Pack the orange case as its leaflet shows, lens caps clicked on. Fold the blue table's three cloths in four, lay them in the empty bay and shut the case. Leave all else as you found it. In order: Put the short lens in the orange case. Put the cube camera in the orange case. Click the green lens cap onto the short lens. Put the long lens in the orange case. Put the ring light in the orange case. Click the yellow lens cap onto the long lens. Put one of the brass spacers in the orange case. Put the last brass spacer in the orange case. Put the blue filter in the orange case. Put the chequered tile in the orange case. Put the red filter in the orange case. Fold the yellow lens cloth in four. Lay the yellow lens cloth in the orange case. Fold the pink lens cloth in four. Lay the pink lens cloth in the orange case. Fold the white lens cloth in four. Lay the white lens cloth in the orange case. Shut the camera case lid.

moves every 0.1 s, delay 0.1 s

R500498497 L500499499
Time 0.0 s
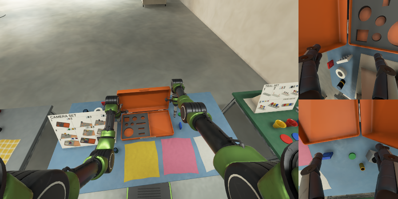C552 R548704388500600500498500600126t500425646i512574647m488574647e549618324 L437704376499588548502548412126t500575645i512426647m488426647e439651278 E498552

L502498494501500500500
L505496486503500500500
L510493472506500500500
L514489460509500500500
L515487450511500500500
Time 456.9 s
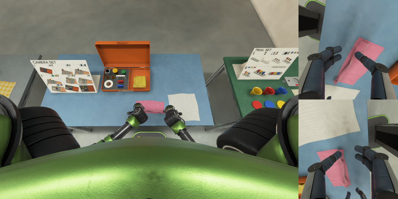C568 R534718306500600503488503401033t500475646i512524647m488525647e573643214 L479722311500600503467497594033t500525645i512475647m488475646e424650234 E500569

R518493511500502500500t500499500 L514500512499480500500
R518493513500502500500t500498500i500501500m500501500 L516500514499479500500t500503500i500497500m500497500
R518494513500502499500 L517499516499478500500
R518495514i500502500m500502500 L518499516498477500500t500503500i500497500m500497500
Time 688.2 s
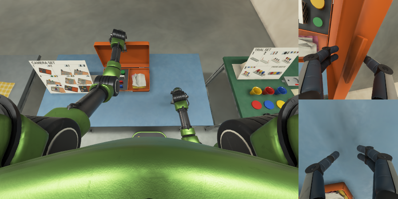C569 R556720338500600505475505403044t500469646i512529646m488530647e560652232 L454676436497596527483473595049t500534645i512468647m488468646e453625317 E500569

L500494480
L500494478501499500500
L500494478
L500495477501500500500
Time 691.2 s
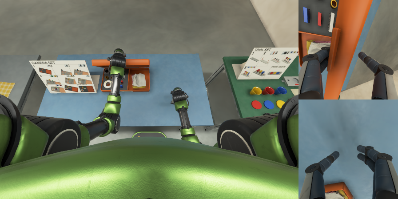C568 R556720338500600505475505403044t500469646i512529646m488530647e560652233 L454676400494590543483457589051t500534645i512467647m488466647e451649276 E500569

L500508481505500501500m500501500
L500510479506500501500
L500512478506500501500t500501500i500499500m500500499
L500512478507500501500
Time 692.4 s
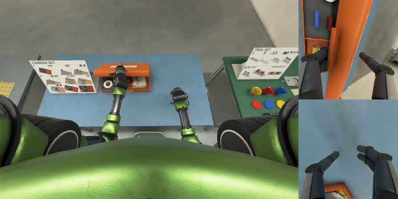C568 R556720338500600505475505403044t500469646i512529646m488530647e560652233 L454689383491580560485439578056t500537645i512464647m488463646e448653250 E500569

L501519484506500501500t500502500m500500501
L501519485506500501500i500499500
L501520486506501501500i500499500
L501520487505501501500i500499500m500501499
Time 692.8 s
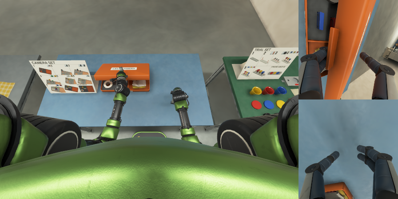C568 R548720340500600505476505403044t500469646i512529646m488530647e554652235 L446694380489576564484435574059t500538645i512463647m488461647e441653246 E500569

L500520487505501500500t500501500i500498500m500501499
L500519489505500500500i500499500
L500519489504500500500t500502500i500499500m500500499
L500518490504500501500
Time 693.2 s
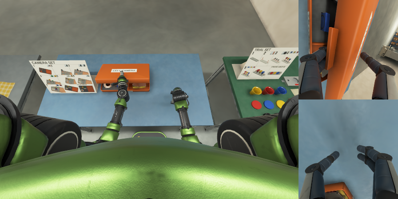C568 R548720340500600505476505403044t500469646i512529646m488530647e554652235 L446701376489572569485430570061t500539645i512462647m488461647e440653243 E500569

L500517491504500501500i500499500
L500516492504500501500m500501500
L501515493504500500500
L500513494503500500500m500501501
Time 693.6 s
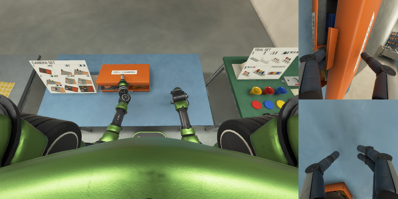C568 R548720340500600505476505403044t500469646i512529646m488530647e554652235 L446706374488568572486427567063t500540645i512461647m488460646e440653242 E500569

L500512494503500500500
L500509496
L501508496502500500500
Lm500502500
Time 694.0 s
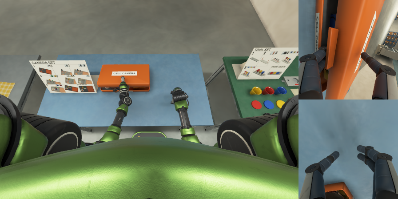C568 R548720340500600505476505403044t500469646i512529646m488530647e554652235 L446710372488566574486425564063t500540645i512461647m488459647e440653242 E500569

hold
L500500499m500503500
hold
hold
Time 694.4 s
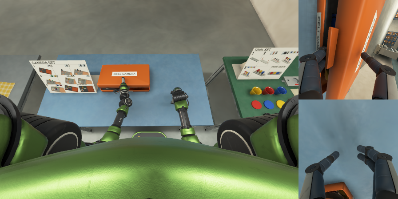C568 R548720340500600505476505403044t500469646i512529646m488530647e554652235 L446712372488565575486424564063t500540645i512461647m488460647e440653242 E500569

hold
L499501497500500500500
L499502496500501500500
L499504494501501500500
L499505493501502500500
L499506492
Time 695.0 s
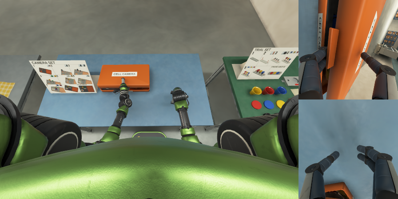C568 R548720340500600505476505403044t500469646i512529646m488530647e554652235 L446713371489564576487424563063t500540645i512461647m488460647e440653241 E500569

L498505492500502500500m500503499
L498504491500503500500
L498503490
L498503490500503500500
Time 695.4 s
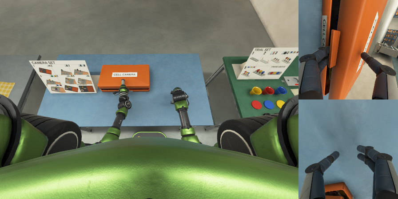C568 R548720340500600505476505403044t500469646i512529646m488530647e554652235 L445715369490564576488423563063t500540645i512461647m488461646e440652240 E500569

L498503491m500502500
L499503493500503500500m500502500
L499503494
L499505496
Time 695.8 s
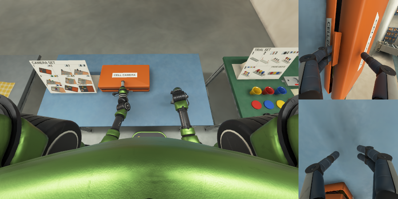C568 R548720340500600505476505403044t500469646i512529646m488530647e554652235 L445716367493564576490423563063t500540645i512461647m488460647e440652238 E500569

L499505496
L500506497
L500506498
L500507498
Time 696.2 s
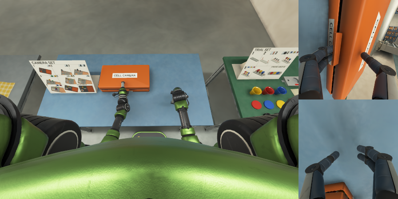C568 R548720340500600505476505403044t500469646i512529646m488530647e554652235 L445718366493564576491423564063t500540645i512461647m488461647e440652238 E500569

L500507499
L500507499
L500506499m500501499
L500506499
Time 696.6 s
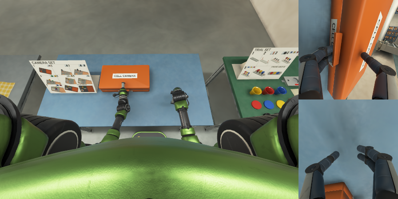C568 R548720340500600505476505403044t500469646i512529646m488530647e554652235 L445720366493564577491423563062t500540645i512461647m488461647e440652239 E500569

L500506498m500499500
L500505499
hold
L500503499
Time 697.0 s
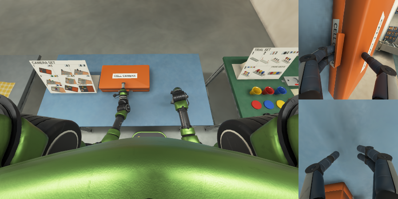C568 R548720340500600505476505403044t500469646i512529646m488530647e554652236 L445722366493564577491423563064t500542645i512461647m488461646e440652241 E500569

Lt500499501
Lt500498501
hold
Lt500497500
hold
Rt500497500i500503500m500503500 Lt500499500i500497500m500497500
R500498499 L500500499
R500497499t500497500i500504500m500503500 L500497498t500501500i500495500m500495500
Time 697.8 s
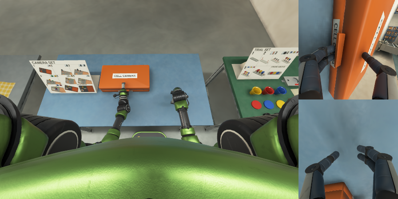C568 R548720340500600505476505403045t500468646i512530646m488531647e554652236 L445722366493564577491423563066t500543646i512460647m488460646e440653241 E500569

R500494498t500496500i500505500m500504500 L500495495t500502500
R500492497 L500494492t500504500i500496500m500496500
R500488496t500495500i500505500m500505500 L500493487t500505500i500496500m500496500
R499485495 L500492483
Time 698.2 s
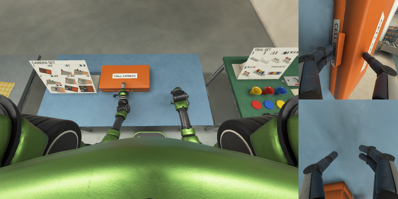C568 R548718340500600505476505403055t500464646i512535646m488535647e554652235 L445721365493564576491423564074t500546646i512455647m488455646e440652238 E500569

R499482494t500494500i500506500m500506500 L500490479t500505500i500495500m500495500
R499480493t500496500i500504500m500504500 L500488475
R500479493t500494500i500506500m500506500 L500482473t500506500i500494500m500494500
R500477493i500504500 L500477470t500504500i500496500m500496500
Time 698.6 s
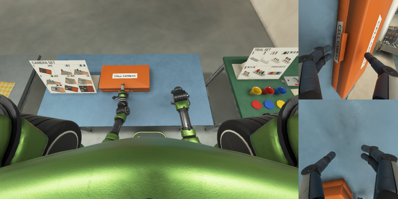C568 R548714339500600505477505403065t500458646i512540646m488540647e554651233 L445718359493564576491423564083t500550646i512451647m488451646e439651233 E500569

R500477493t500494500i500506500m500506500 L500472470t500506500i500494500m500494500
R500476493 L500469471t500504500i500496500m500496500
R499477493t500495500i500506500m500506500 L501468473t500506500i500494500m500494500
R499478494t500496500 L501468476
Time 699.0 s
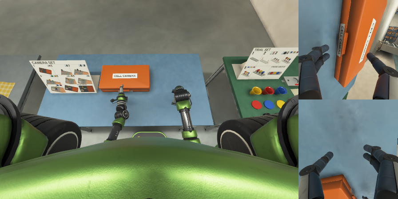C568 R548706336500600505476505403078t500452646i512547646m488547647e555651231 L445709350493564576491424564096t500557646i512444647m488444647e436647219 E500569

R499480494t500494500i500506500m500506500 L501469480t500506500i500494500m500494500
R500481495 L500472484
R500484495t500494500i500506500m500506500 L500476487t500506500i500494500m500494500
R500486496i500505500m500505500 L501480490
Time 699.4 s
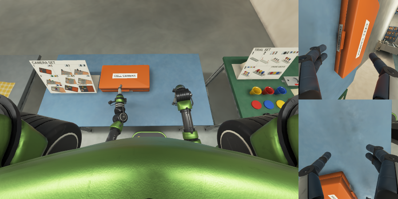C568 R548700335500600505477505403088t500446646i512552647m488552647e555651230 L445701344493564576490424564107t500563646i512438647m488439647e433645213 E500569

R500490497t500495500i500506500m500506500 L501485493t500505500i500495500m500495500
R500493498 L500489495
Ri500502500
hold
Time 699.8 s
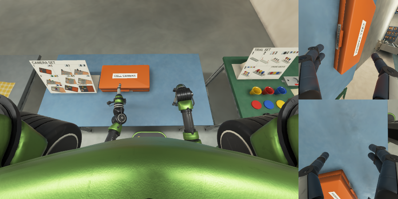C568 R548696334500600505476505403101t500441646i512559647m488559647e555650229 L445696341493564576491424564120t500569646i512432647m488432647e432643209 E500569

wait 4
L500500500
hold
L501500501
hold
hold
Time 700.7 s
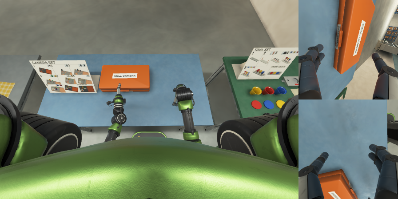C568 R548696334500600505476505403101t500440646i512559647m488559647e555650229 L445695341493564576491423564120t500569646i512432647m488432647e432643209 E500569

hold
hold
hold
hold
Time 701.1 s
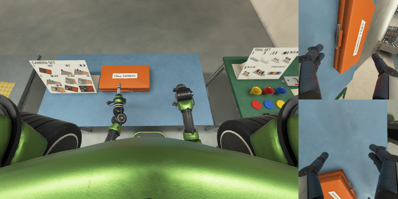C568 R548696334500600505476505403101t500440646i512559647m488559647e555650229 L445695342493564576491423564120t500569646i512432647m488432647e432643209 E500569

hold
hold
hold
hold
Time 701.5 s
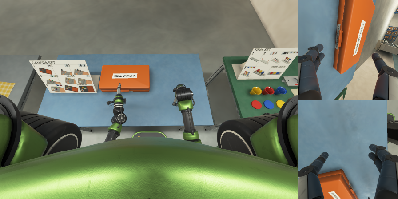C568 R548696334500600505476505403101t500440646i512559647m488559647e555650229 L445695342493564576491423564120t500569646i512432647m488432647e432643209 E500569

done
